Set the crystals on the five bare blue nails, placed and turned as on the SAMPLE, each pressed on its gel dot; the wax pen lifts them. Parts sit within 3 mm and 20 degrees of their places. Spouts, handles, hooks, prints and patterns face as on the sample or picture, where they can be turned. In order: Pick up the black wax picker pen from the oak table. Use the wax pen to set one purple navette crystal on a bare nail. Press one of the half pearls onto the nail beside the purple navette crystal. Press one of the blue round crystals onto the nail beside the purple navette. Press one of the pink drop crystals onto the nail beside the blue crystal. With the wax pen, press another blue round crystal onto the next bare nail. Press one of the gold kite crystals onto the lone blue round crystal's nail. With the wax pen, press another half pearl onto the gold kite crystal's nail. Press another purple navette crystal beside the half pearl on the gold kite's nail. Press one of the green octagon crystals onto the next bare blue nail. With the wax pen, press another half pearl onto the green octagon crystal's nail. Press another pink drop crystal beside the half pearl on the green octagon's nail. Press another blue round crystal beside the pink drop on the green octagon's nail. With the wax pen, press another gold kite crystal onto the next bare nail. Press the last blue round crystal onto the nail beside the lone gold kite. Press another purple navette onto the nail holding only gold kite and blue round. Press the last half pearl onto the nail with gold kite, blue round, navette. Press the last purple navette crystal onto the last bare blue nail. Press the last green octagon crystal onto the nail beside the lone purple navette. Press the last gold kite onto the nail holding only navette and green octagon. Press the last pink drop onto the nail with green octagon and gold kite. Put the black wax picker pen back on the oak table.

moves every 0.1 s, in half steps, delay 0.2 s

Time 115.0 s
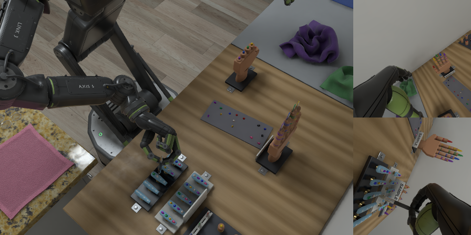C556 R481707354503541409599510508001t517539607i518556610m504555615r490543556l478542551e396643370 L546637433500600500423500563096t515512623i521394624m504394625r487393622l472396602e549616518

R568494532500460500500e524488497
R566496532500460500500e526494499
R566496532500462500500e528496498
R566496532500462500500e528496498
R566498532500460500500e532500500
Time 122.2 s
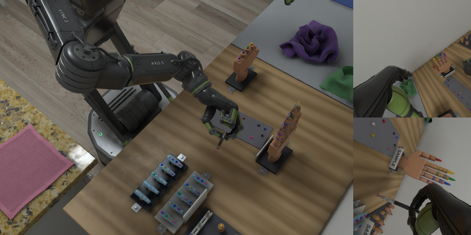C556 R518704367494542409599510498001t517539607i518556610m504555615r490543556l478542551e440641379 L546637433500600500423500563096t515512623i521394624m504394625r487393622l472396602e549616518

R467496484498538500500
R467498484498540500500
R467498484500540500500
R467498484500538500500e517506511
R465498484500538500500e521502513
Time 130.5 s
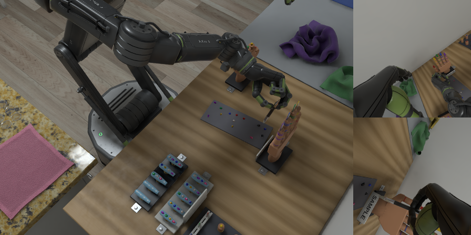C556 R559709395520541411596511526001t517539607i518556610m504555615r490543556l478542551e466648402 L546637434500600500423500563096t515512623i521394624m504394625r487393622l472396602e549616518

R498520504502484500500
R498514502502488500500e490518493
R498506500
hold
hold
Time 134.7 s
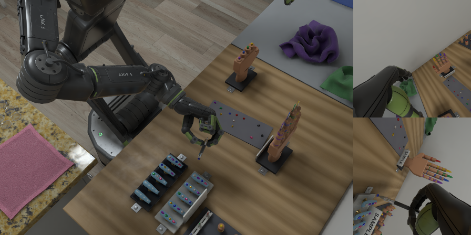C556 R504705361514541410598510519001t517539607i518556610m504555615r490543556l478542551e414639370 L546637433500600500423500564096t515512623i521394624m504394625r487393622l472396602e549616518

R434502462500508500500e438506499
R446508471498506500500e442514501
R457514476500506502500e462518504
R473516485500506500500e484514503
R488514495e498506500
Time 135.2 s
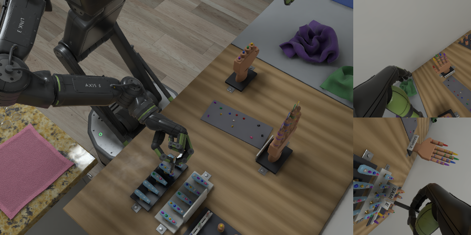C556 R486706350507541409599510512001t517539607i518556610m504555615r490543556l478542551e398641370 L546637433500600500423500564096t515512623i521394624m504394625r487393622l472396602e549616518

R496510500e504504500
hold
hold
hold
hold
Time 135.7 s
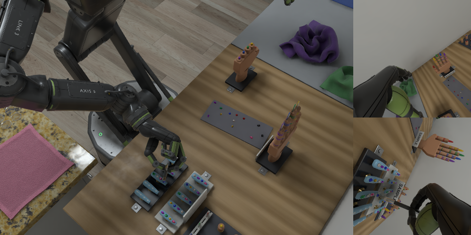C556 R483709348505541409599510510001t517539607i518556610m504555615r490543556l478542551e397642370 L546637433500600500423500564096t515512623i521394624m504394625r487393622l472396602e549616518

hold
R500496504
R502496504
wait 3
R498502502
R496506502
R498506504
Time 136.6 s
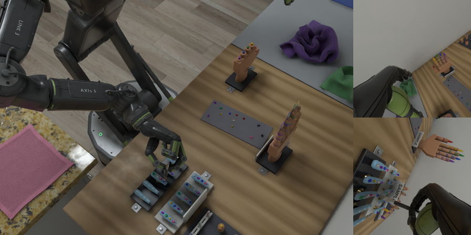C556 R483709348505541409599510510001t517539607i518556610m504555615r490543556l478542551e398642370 L546637433500600500423500563096t515512623i521394624m504394625r487393622l472396602e549616518

R498506504
hold
hold
R507482512500498502500
R515466525500494502500
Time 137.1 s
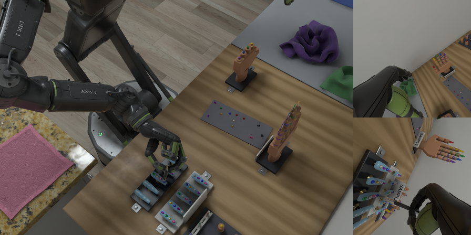C556 R483711349505541409599510510001t517539607i518556610m504555615r490543556l478542551e398643370 L546637433500600500423500563096t515512623i521394624m504394625r487393622l472396602e549616518

R533464550500486500500
R546478572500478500500e532496498
R555488583500472500500e544500500
R557494585500470500500e548504501
R557498585500470498500e552506503
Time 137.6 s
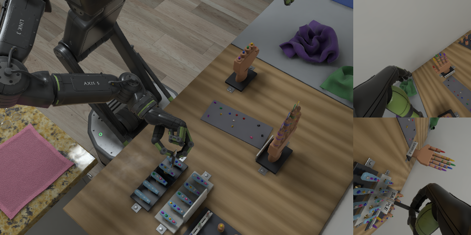C556 R491705361516542410597511522001t517539607i518556610m504555615r490543556l478542551e403641370 L546637433500600500423500563096t515512623i521394624m504394625r487393622l472396602e549616518

R557498585500472498500
R557496583500472500500
R555498585500472500500
R553498583500472500500e557504511
R555498583500472500500e561498513
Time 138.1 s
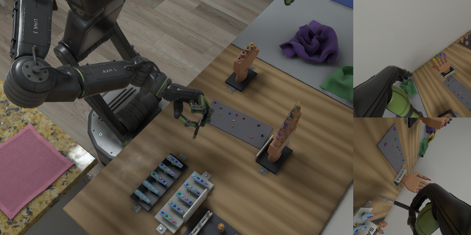C556 R508705383540541418587510547001t517539607i518556610m504555615r490543556l478542551e417643371 L546637433500600500423500563096t515512623i521394624m504394625r487393622l472396602e549616518

R554498581500472500500e559504517
R552502579500472500500e553506517
R544512570502474500500e547512519
R535524558502478500500e537520518
R522536539500482500500e523528515
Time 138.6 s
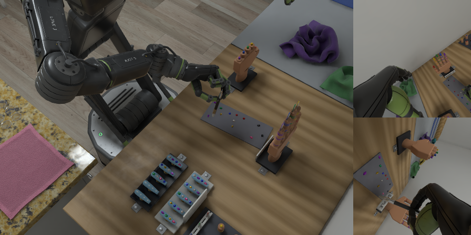C556 R523706406559541431572511568001t517539607i518556610m504555615r490543556l478542551e432644376 L546637433500600500423500564096t515512623i521394624m504394625r487393622l472396602e549616518

R511540521500484498500e509528510
R503534510500488498500e498524504
R498524504500492500500
R498512502
hold
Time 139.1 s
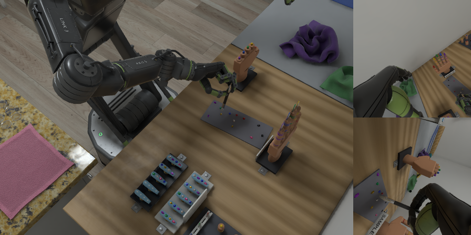C556 R529714413568541440562510578001t517539607i518556610m504555615r490543556l478542551e435650378 L546637433500600500423500564096t515512623i521394624m504394625r487393622l472396602e549616518

hold
hold
R498500500
R496504500
R496508500
R498506502
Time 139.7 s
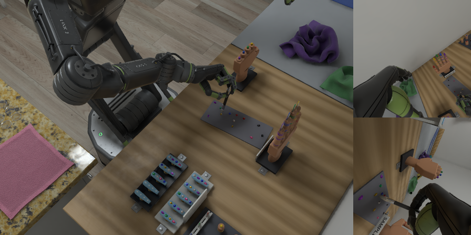C556 R529716413569541441561510579001t517539607i518556610m504555615r490543556l478542551e435652378 L546637433500600500423500563096t515512623i521394624m504394625r487393622l472396602e549616518

R498492502
R498478502
R498480500
hold
hold
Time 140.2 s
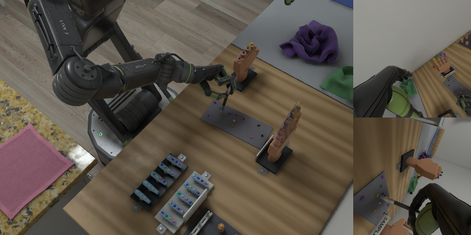C556 R528716414569541441561510579001t517539607i518556610m504555615r490543556l478542551e435651378 L546637433500600500423500564096t515512623i521394624m504394625r487393622l472396602e549616518

hold
hold
hold
R498498500
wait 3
R494476496500504500500
R489452489500512500500
R479448475500522500500e496466492
R468458464500532500500e494472492
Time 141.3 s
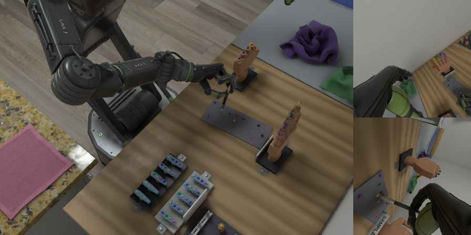C556 R527712412568541439563510577001t517539607i518556610m504555615r490543556l478542551e434648377 L546637433500600500423500564096t515512623i521394624m504394625r487393622l472396602e549616518

R462474456500536500500
R455488450500538500500
R453496448500536500500
R455498448498536500500
R455498448498538500500e488506497
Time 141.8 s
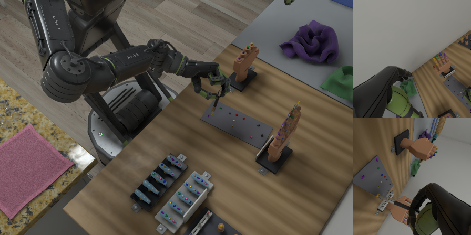C556 R517705400546542422583510555001t517539607i518556610m504555615r490543556l478542551e429646375 L546637433500600500423500563096t515512623i521394624m504394625r487393622l472396602e549616518

R453498448500538500500e486506497
R453498446500536500500e484504497
R453498446498536500500e486504497
R453498446498538500500e486506497
R453498448500536500500e484506497
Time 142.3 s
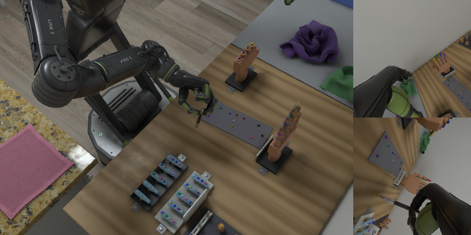C556 R504705385518542411597510524001t517539607i518556610m504555615r490543556l478542551e424647373 L546637433500600500423500564096t515512623i521394624m504394625r487393622l472396602e549616518

R453498448500536500500e484504497
R453498448498536500500e486502497
R453498446498536500500
R453498446500538500500
R451498449500538500500
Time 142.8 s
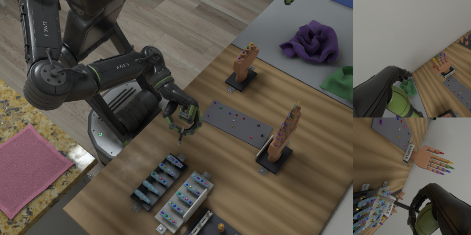C556 R490705370487541410599510490001t517539607i518556610m504555615r490543556l478542551e419648372 L546637433500600500423500564096t515512623i521394624m504394625r487393622l472396602e549616518

R451498449500536500500
R453498446500536500500e488496497
R453498448500534500500
R457500454498532500500
R462504460498528500500
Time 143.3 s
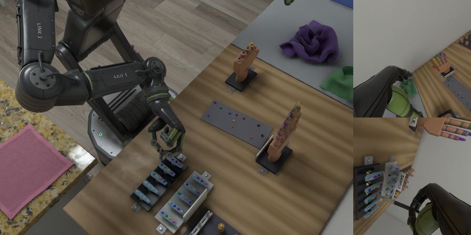C556 R476705356457542420590510457001t517539607i518556610m504555615r490543556l478542551e414648372 L546637433500600500423500563096t515512623i521394624m504394625r487393622l472396602e549616518

R470510470500524500500
R477514477500520500500
R485514487500514500500
R494510494500510500500
R498506500
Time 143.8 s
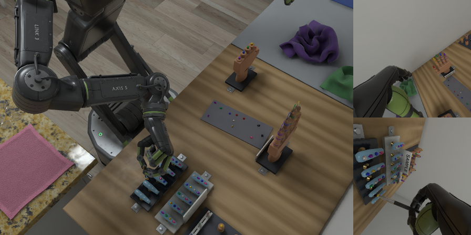C556 R467708347440542432577510437001t517539607i518556610m504555615r490543556l478542551e413651372 L546637433500600500423500563096t515512623i521394624m504394625r487393622l472396602e549616518

hold
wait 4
R500496502
hold
hold
hold
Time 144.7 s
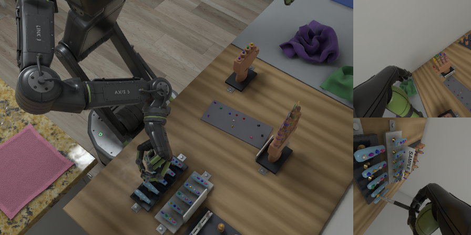C556 R467709346438542434575510435001t517539607i518556610m504555615r490543556l478542551e414651372 L546637433500600500423500563096t515512623i521394624m504394625r487393622l472396602e549616518

R498500502
R498504502
R498508502
R498506502
R498502502
R498502504
hold
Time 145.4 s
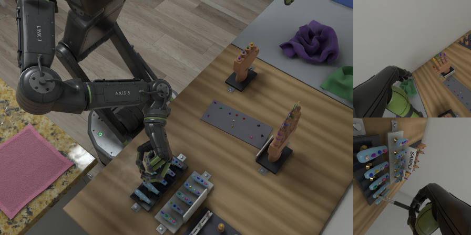C556 R467711346438542434575510435001t517539607i518556610m504555615r490543556l478542551e414652372 L546637433500600500423500563096t515512623i521394624m504394625r487393622l472396602e549616518

hold
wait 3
R509482512500496500500
R521464525500492500500e516484499
R545464546500482500500e532484502
R564478567500470502500e544494508
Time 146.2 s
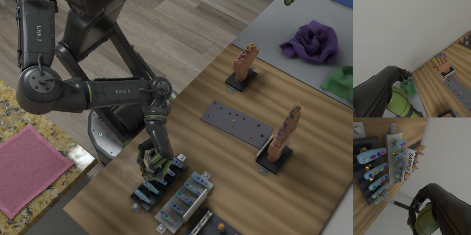C556 R469707348440542432577510437001t517539607i518556610m504555615r490543556l478542551e415651372 L546637433500600500423500564096t515512623i521394624m504394625r487393622l472396602e549616518

R574488576500464500500e549502511
R574496578500462500500e549506513
R572498576500462500500e549506515
R572498576500464500500e549506517
R572496576500464498500e549504519
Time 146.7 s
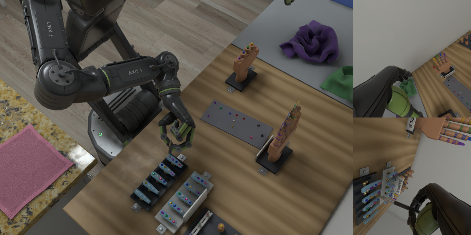C556 R489705367464541416593511465001t517539607i518556610m504555615r490543556l478542551e427651375 L546637433500600500423500563096t515512623i521394624m504394625r487393622l472396602e549616518

R570498576500464498500e547502519
R572498574500462500500e547500521
R572498574500462500500e545498522
R570498574500464500500e543500524
R568498574500464500500e541498524
